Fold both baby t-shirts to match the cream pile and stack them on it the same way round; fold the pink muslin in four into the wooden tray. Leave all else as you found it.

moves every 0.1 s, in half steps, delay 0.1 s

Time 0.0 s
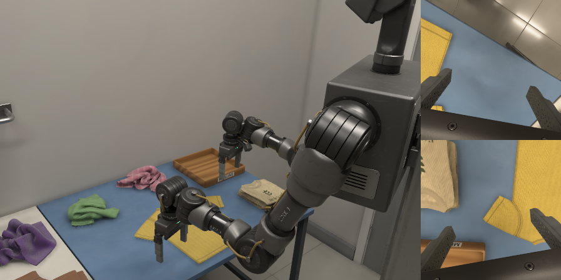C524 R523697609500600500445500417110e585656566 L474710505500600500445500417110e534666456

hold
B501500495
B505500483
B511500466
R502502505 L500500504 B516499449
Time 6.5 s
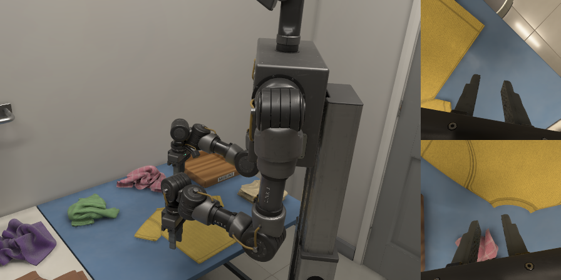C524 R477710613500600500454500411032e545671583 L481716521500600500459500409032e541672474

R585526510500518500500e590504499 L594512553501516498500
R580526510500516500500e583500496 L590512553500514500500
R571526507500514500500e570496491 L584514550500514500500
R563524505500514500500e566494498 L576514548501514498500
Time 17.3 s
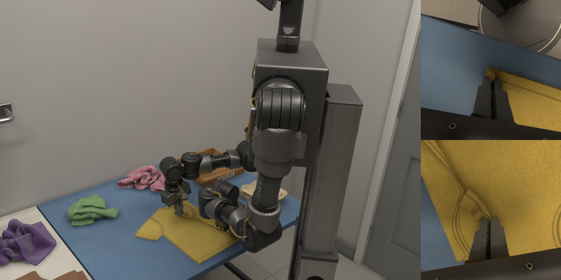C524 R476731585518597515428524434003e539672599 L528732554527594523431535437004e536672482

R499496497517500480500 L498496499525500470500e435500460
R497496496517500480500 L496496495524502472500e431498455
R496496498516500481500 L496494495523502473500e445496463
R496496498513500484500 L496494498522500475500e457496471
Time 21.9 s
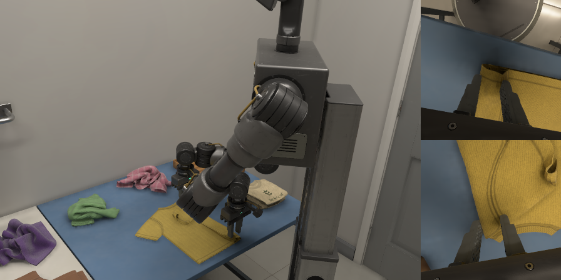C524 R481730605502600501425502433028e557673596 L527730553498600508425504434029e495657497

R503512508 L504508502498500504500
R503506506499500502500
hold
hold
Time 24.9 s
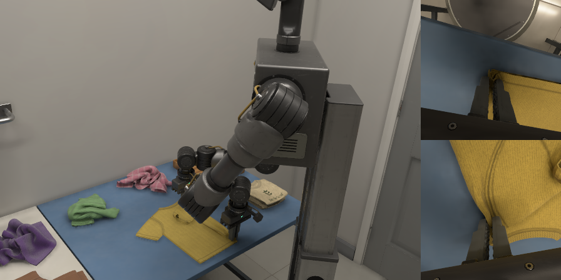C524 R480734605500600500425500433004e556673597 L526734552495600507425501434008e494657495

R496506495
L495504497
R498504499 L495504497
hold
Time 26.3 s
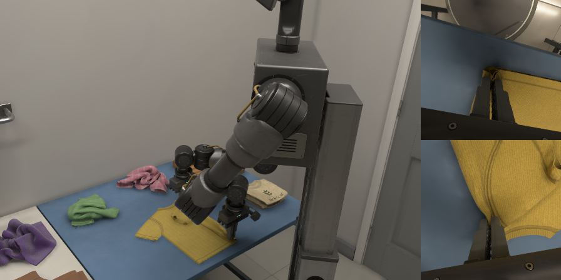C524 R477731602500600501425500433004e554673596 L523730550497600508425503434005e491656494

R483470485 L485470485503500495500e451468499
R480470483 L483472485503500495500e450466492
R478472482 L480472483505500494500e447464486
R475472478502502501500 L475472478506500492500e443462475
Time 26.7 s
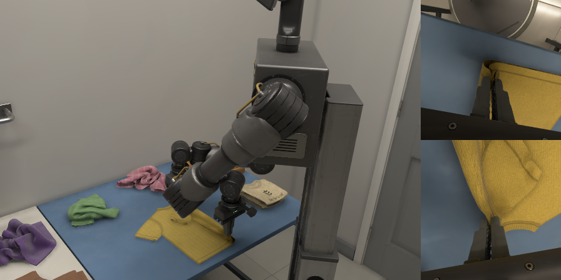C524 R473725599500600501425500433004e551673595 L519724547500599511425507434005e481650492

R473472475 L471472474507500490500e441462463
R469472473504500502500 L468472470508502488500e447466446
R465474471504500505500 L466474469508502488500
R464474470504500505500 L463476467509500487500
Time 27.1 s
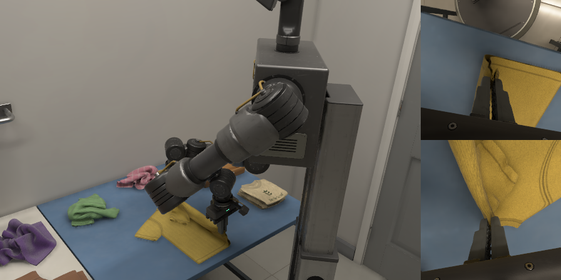C524 R467719594498600503425501434004e545672597 L513719542507599516425515435005e471643483

R465476468504500505500 L463476467511500488500
R464478466 L461478466512500486500
R463484467504500502500 L462484465512502486500
R463488467504500502500 L461488466512502486500
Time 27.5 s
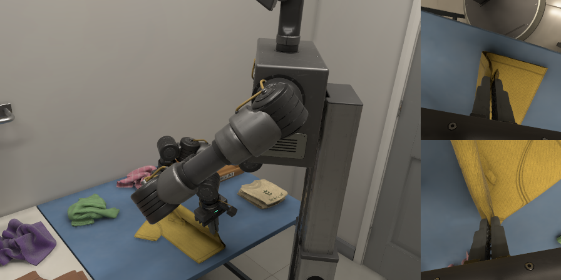C524 R460715587496600506425501434004e538671597 L506714535516596523427527437005e466639465

R464492470 L463492467512500486500
R466498469 L465500468512500486500
R466506469499500497500 L465506468511500483500
R465512468498500495500 L465514468512502481500
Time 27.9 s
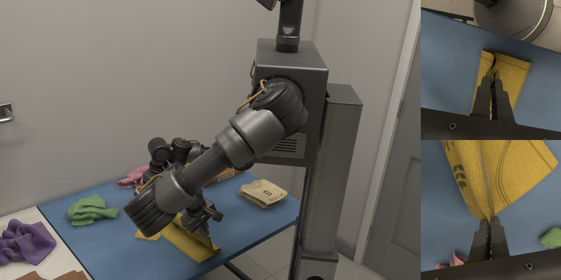C524 R453714581496600507425502434004e529669596 L498714528525592530430539440005e466637449

R465518468500500491500 L463518467510502480500
R465522468501500489500 L463524467511502479500
R465526468502500488500 L462524469509502478500e502490474
R465528471502500488500 L466528469509502478500e498492486
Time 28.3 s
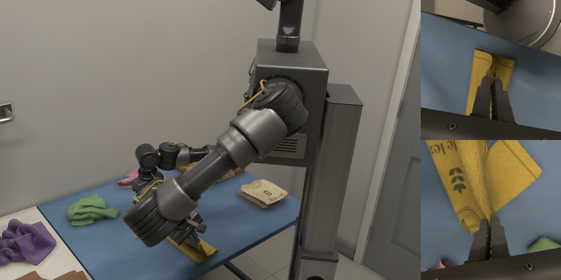C524 R445719575503600507425507434004e518666592 L491718522539585536436553444005e467635441

R465528471502500488500 L465528471508502480500
R468526475503500490500 L469528473508500484500
R473524475502500492500 L471524474507500486500
R474524476503500495500 L474526476507500490500
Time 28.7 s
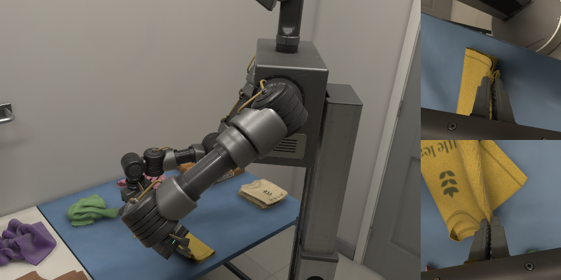C524 R439724569511599509426515434004e506659587 L484724516549577541443564448005e467634440

R476522476503500495500 L477524479506500492500
R476522481505500496500 L479524480505500494500
R478522482505500496500 L479522480504500493500
R483520485505500496500 L481520484503500495500
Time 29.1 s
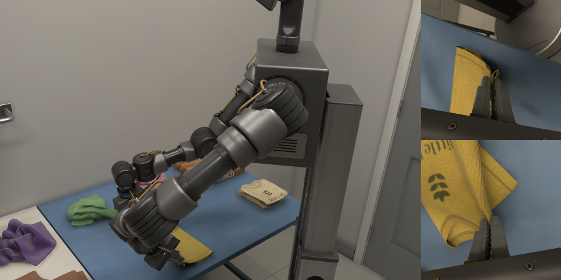C524 R434729565515598512427519435004e496652582 L479728512553573544446569451005e467636443

R487514486 L486516488504500497500
L492508494
R498502499500500500500 L497502496501500498500
hold
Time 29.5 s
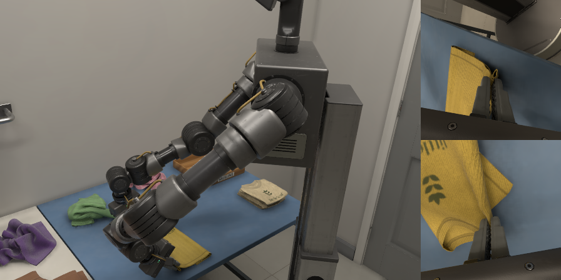C524 R432731563516598513427521435004e491647579 L477730510554571545447570452005e467636444

L502500501
hold
hold
hold
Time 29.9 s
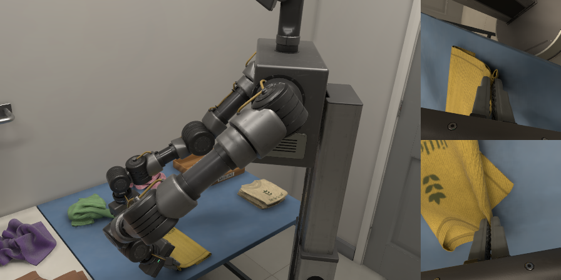C524 R432731563516598513427521435004e491647579 L477731510555571545448570452005e467636445

R505488507500500504500 L510486507498500504500
R511474514499498511500 L519472516495498509500
R520464522499496515500 L527458525493496514500
R526458524498494517500 L532452530492494516500
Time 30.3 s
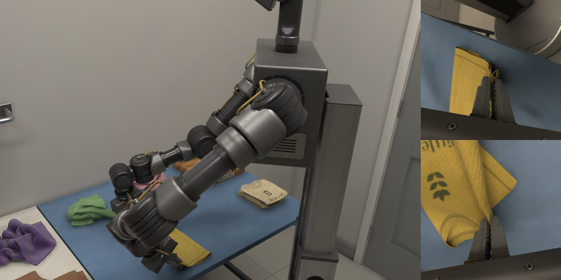C524 R434727565510599512427516434004e500655584 L480726513550575543445566449005e468635440

R527454525499494520500 L534448534491494518500
R525452526499494520500 L534448534491494518500
R523452525500496518500 L532448534491494518500e491488500
R523454525498496517500 L531450532492494516500
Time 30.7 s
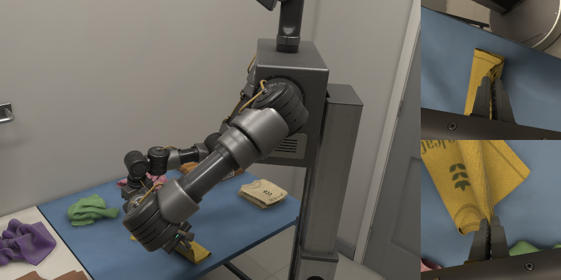C524 R439718571496599512428505431004e514664592 L487716520538584540439555442005e468633436

R522452523500496518500 L532450530491496518500
R522452523501494516500 L532452530490496520500
R520450522501494516500 L531452532491494522500
R519450524501496516500 L531452532491494522500
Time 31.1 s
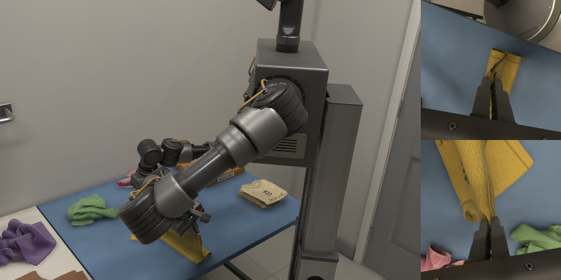C524 R443708575484598511430497429004e523667599 L493706526524590535435542437005e464632442

R518454523502498514500 L530454529490494520500
R515458519503498513500 L526460527491496518500
R511468514502498510500 L519470519493496514500
R507480508501498507500 L511480513495498509500
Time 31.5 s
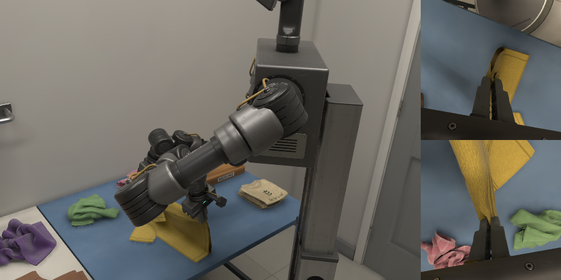C524 R446699579475596512432491427004e527669605 L499697531511594531433530433005e459629457

R498496499 L501496498
R490508488500498500500 L490510488500500496500
R478520477497500496500 L479524476504502488500
R469530468498500495500 L470532467506502485500
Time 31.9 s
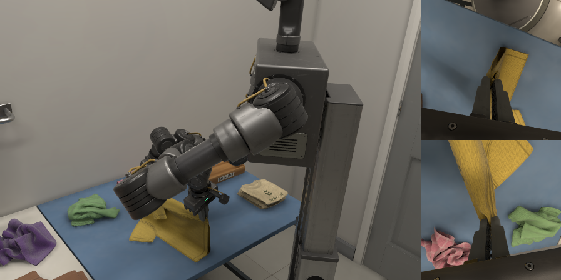C524 R445700578475596511432491427004e526668604 L497699530513594531433531433005e460630454

R463538463497500492500 L463540458506502483500
R462542460497500492500 L459544457505502482500e523498424
R464542461496500491500 L460546459504502484500e518496444
R465540464495500493500 L461544462502502488500
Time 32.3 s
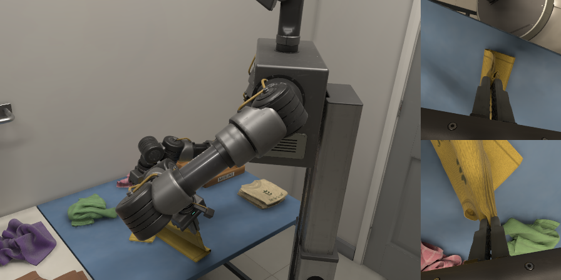C524 R438708570481598510431494427004e518665597 L489707521525591534436541435005e464630439

R467540467496500491500 L466542465497502492500
R468540470495500488500 L468542466494502495500
R473540470494500486500 L472544467493502496500
R473542470492498485500 L470544467493500496500
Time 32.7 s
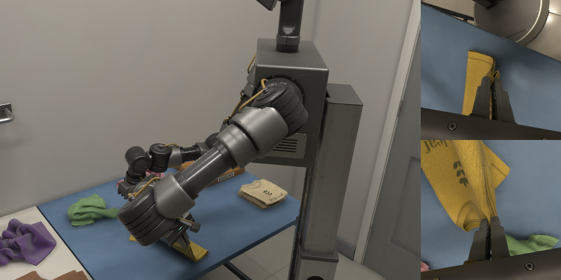C524 R431717563489599506431497428004e509661589 L483716514530590531437543435005e466630436

R473542470493500487500 L471542469496500495500
R474540471493500487500 L473542470496502495500
R477534475494500490500 L477540475495502497500
R480530478495500493500 L480536478
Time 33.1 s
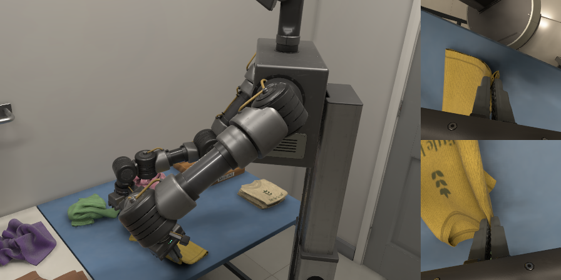C524 R426725558498600501431500428004e499653581 L477725508533590528438542434005e466632437

R484526483497500496500 L482528482
R488522485 L484524483
R489516487 L487520486500500500500
R491512491 L492516489
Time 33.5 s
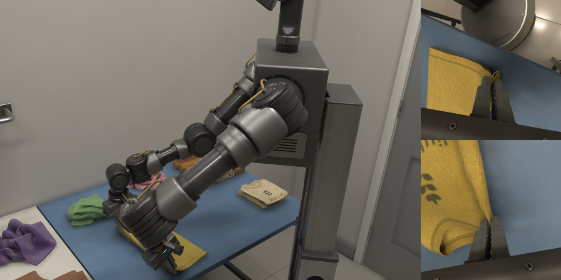C524 R423730554500600500431500428004e491646578 L474730505533591527438542434005e467633438

R494508495 L497508494
hold
L500500500
hold
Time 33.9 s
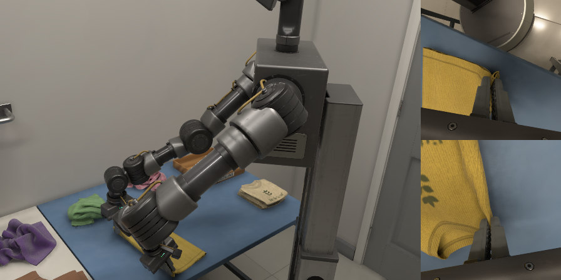C524 R422731554500600500431500428004e489644577 L473731504533591527438542434005e467633438

hold
hold
R500500500500500500518 L500500500500500500517
hold
R498498499 L501498498498498499500
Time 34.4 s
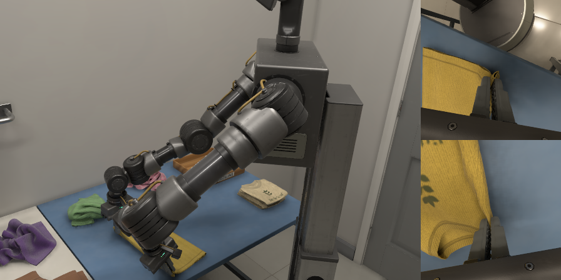C524 R422731554500600500431500428010e489644577 L473731504533591527438542434014e467633438

Re490492506 L499498497
R496496495 L496494495499500502500
R497492494 L494492495498500504500
R495486488 L490488493495500504500
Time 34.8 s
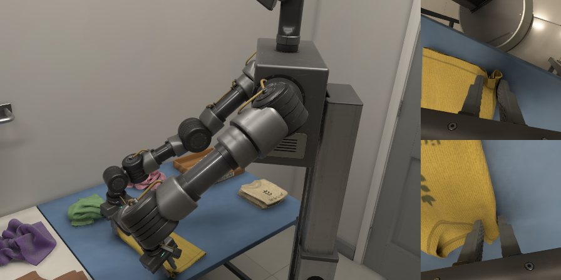C524 R421730553500600500431500428022e488642577 L473730503532591526438541433022e467632437

R497484489 L489486490495500506500
R497480489 L488482489494500508500
R500478491e503506506 L488482489493500510500
R504476493499498502500 L486480493492500512500
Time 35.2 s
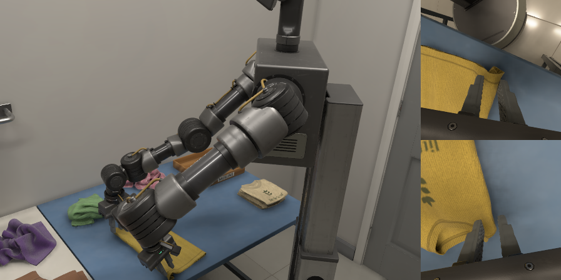C524 R421726551500600500431500428022e488643577 L470727501527594522436535431022e466630436

R510474498 L486476497489500512500e485480503
R516468499499500506500 L480472503488500514500e477476513
R521464499499500511500 L478468507485500515500
R525464504498500512500 L476468508484500519500
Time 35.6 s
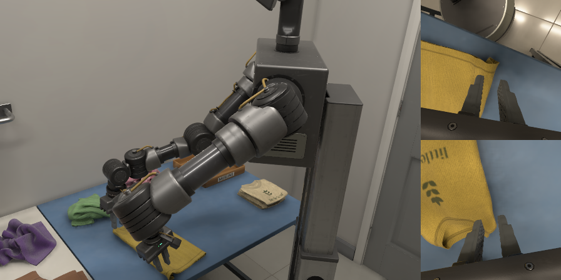C524 R423720550496600500431497427022e496651580 L467722501518597515434523429022e462626437

R527464505498500512500 L475466510484500519500
R527464505499500511500 L477470510484500519500
R525468504499500511500 L477472510485500517500
R519474503498500508500 L482478509488500514500
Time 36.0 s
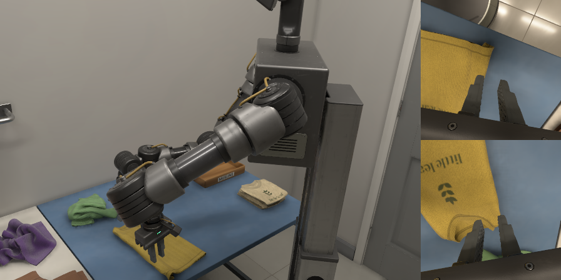C524 R429713551487599499432490427022e506659583 L462715503505600504432506427022e458622445

R514480503498500508500 L483482507492500512500
R508488502 L492490503
hold
hold
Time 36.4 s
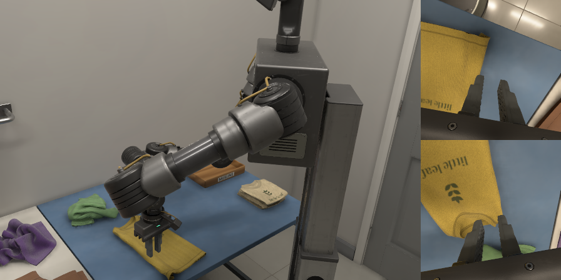C524 R431710552484599498432487427022e510661584 L460713504500600500432500427022e456621448

hold
hold
hold
hold
Re489494503
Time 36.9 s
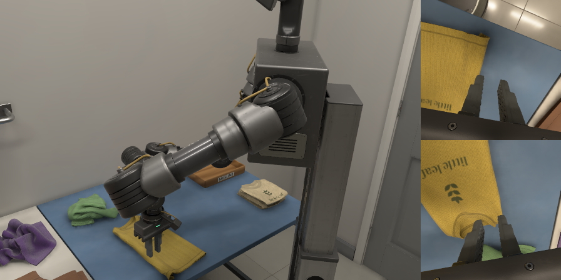C524 R431710551484599498432487427022e510661584 L460713504500600500432500427022e456621448

hold
Re486492506
R506502501501496498500 L498500504500506500500
R513502505501488498500 L497500510500514500500
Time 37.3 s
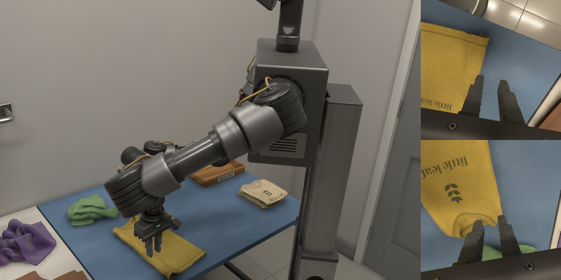C524 R431710551484599498433487427022e508660585 L460713504500600500432500427022e456621448

R524504506501482498500 L494502515501520498500
R529504508501478498500 L494502517501522498500
R523502507503482499500 L494502512501516498500
R512502504e492498503
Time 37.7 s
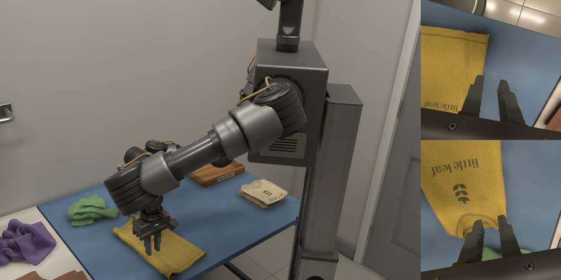C524 R435711553485599497442489419022e512662585 L458713507501600501422501437022e455621451

Re475488505 L499500502500502500500
Re470484505
Re470482507
Re468482510
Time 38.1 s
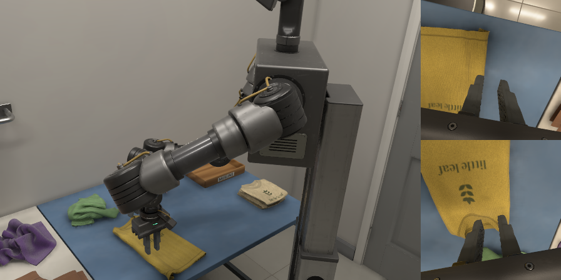C524 R436711553485599498444489418022e507659586 L458713507501600501421501438022e455620451

R500498500e464480513
Re462478517
Re462476521
Re459472526
